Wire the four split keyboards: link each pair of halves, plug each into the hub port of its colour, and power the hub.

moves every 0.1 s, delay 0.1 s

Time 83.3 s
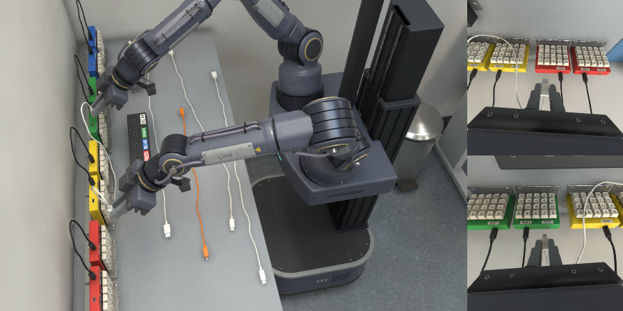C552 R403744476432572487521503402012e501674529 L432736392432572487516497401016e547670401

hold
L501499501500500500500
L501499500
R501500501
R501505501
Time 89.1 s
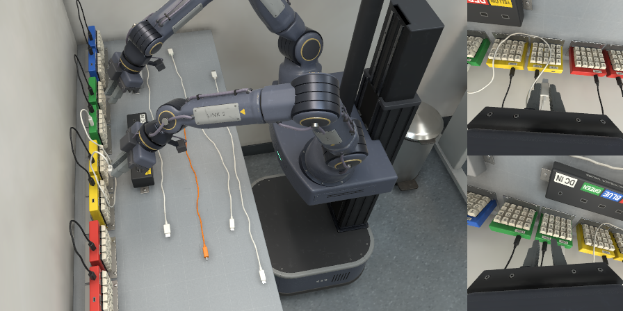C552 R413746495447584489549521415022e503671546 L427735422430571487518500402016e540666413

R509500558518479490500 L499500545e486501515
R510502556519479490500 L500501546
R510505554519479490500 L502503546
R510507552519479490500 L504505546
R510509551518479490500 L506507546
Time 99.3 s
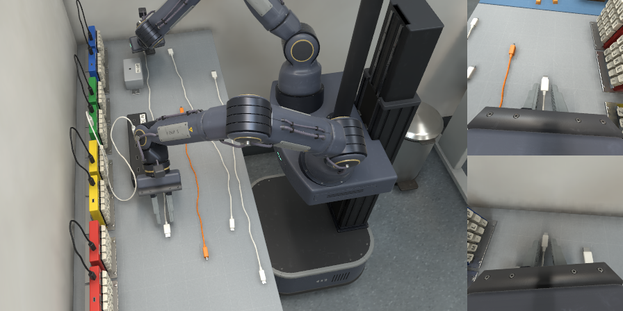C552 R423776585476573564593500536022e495682564 L456776406513573433402500482023e508689420

R500506504501500501478 L502507496499500500477
R500502502 L501503498
hold
hold
hold
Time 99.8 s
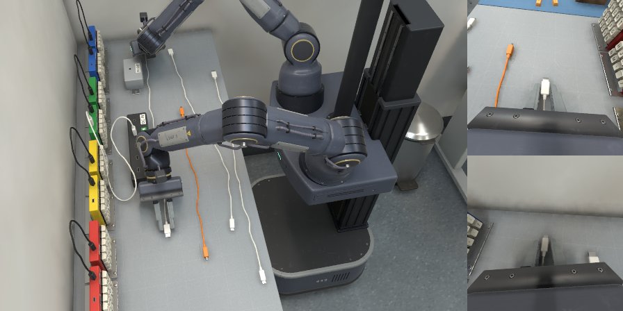C552 R422779587474570566593500536014e492684563 L457779404513571430402500482016e507691420

hold
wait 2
R500494498497502501500 L499495500502498503500
R500486496494505503500 L498487502504495506500
R499473494489510507500 L496473505508491511500
R498464492484514509500 L494464506510487515500e520482488
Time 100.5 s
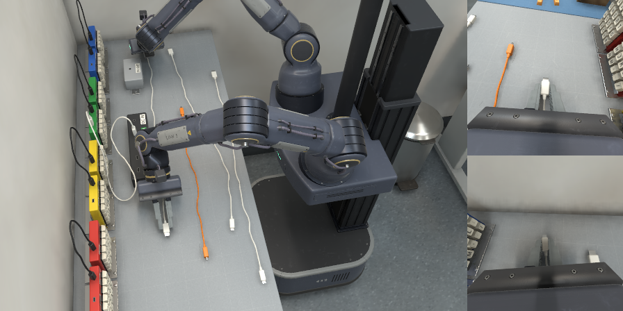C552 R422777586475573564595504532012e494682564 L456777404512573433402497478016e508689420

R495457492481517511500 L492458505512485517500
R492456493480517511500 L490457503513484518500
R490455495479518511500 L487455503513484519500
R487456495480518511500 L486456502513484518500
R483457493480518511500 L480458503513484518500
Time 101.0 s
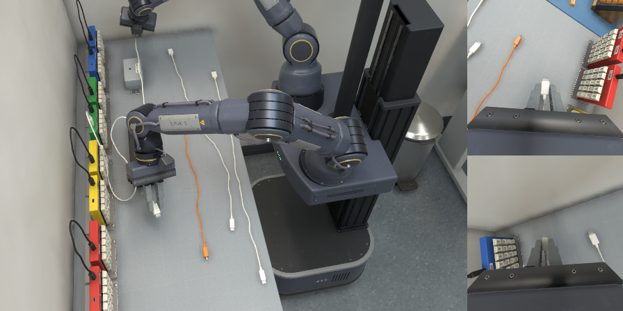C552 R418755582476587544596528498012e504675569 L451756407502588453417476451016e521678414

R480461488480517511500 L475461506512485518500
R477468482480517512500 L471467515512485519500
R477475477481517512500 L470475526512484519500
R482485470481517511500 L474486540512484518500
R488494464480517511500 L479495551512485518500
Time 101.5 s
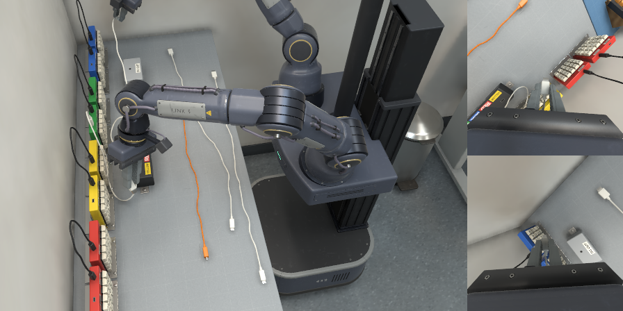C552 R407737575467592520581538456012e504675570 L437737414482594472446467423016e524675414

R494501462481516511500 L485501558512486518500e500496511
R496503460481516511500 L490504563512486518500e500495513
R495506461481517511500 L498508564513485518500
R493508465481517511500e502498500 L506512560513485518500
R490509470481516511500 L513520556512485518500
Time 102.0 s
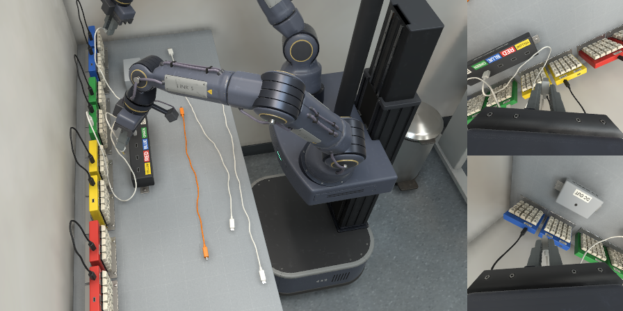C552 R402737555452588500555530422012e507673569 L429738445458589484480474406016e525672421

R487509476481516510500 L515527548512485517500
R482509478481516510500 L508534536512485517500
R479509480483515510500 L500537523512486516500
R481508484487511508500 L494531511510490512500
R488505489492507505500 L493520502506493508500e488507512
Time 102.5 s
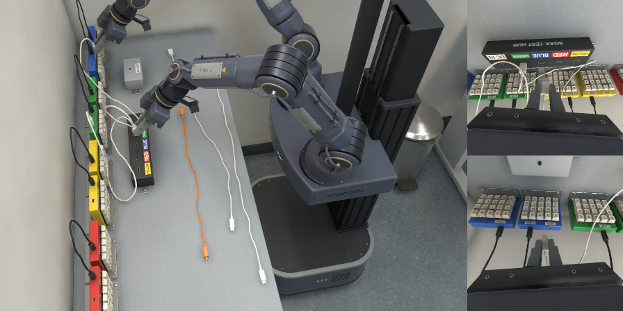C552 R393743542434575489524507403012e504674567 L433754467435575488511493401016e526668436

R495502495496504503500 L496509499503496504500e492505504
hold
R501499500500500500500
hold
hold
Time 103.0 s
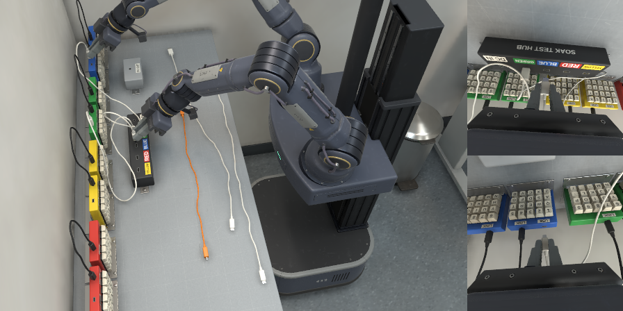C552 R390744539430570488517500402012e502675564 L431759468430571488518500402016e523670439

hold
hold
L501499498
hold
hold
hold
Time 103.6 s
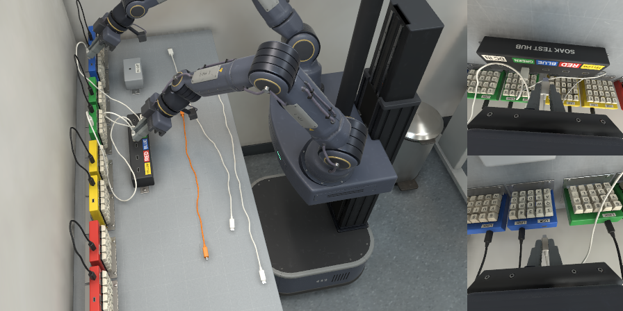C552 R389745539430571488518500402012e502675564 L431759468430571488518500402016e523670439

R502504499 L500505499
R502510499 L500511499
R501511499 L501512499
R501508499 L501508500
R501506499 L501506500
R501506500 L501506499
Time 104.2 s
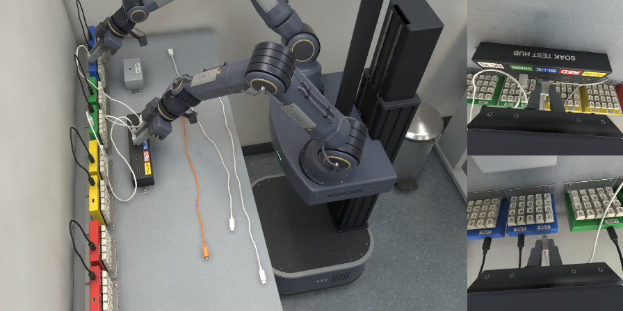C552 R390749539430571488517500402012e501676564 L431764468430571488518500402016e521671440

R501506500 L501507499
R501508500500500499500 L501511499
R501512500501500498500 L501513498500499498500
R501517500501500497500 L500516498
R500520500501500496500 L500516498500500497500
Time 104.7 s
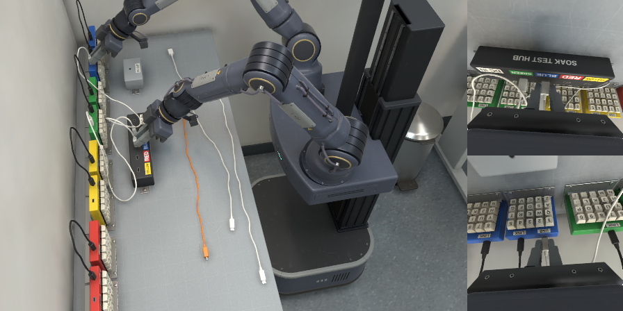C552 R390751539430570488518500402012e500677564 L431766468430570488518500402016e519672442

R501521500501500495500 L500518498500500496500
L500519498501500495500
hold
hold
hold
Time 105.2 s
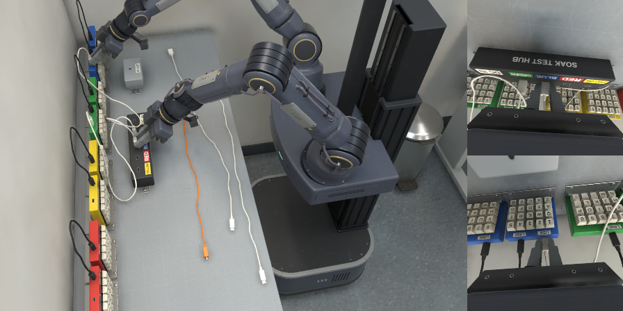C552 R390751539429569488518501402012e499677563 L431767468429570488518501402016e518673442

R501515500501500495500 L500512498500500496500
R501508500500500497500 L500507498500500497500
R501503500 L501502498500499498500
R501498500500500499500 L501499498500499499500
L501498498
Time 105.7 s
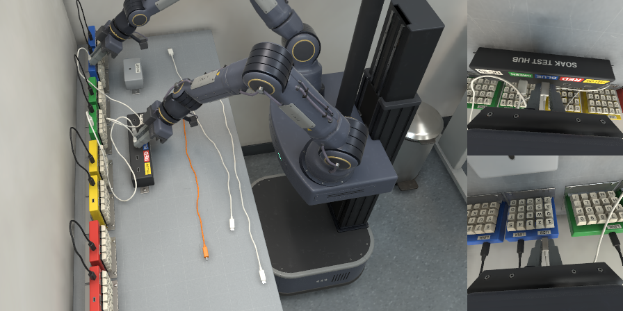C552 R390751539430570488518500402012e500677564 L431767468430571488518501402016e519673441

R501497500
hold
hold
R501497500500500500510 L501498498499500501510
hold
hold
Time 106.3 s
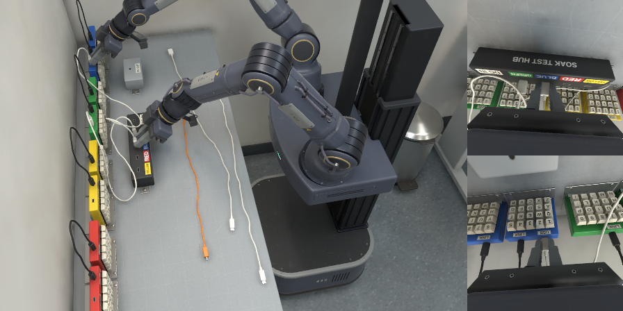C552 R390751539431571487518500402012e500677564 L431767468431571488518500402016e519672441

R502499499
hold
hold
hold
hold
